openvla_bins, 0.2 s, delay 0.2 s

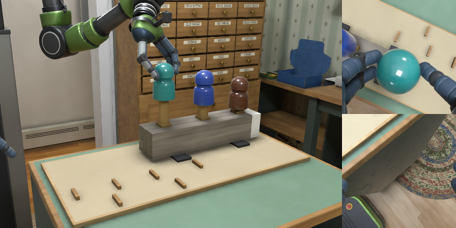R -377 105 775, 55 82 13, -13 24 -96, 126, tips 0 -75 146, 12 74 147, -12 74 147. L -18 -107 939, 38 92 -5, -65 23 -72, 46, tips 0 33 146, 12 -29 147, -12 -33 147. Base. Camera 433, 2 -95 -32

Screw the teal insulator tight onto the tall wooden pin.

128 128 128 128 128 128 255 128 128 128 128 128 128 128 128 128 128 119 125 128 128 128 136 128 135 128 128 122 128 128 122 128 128 128 128
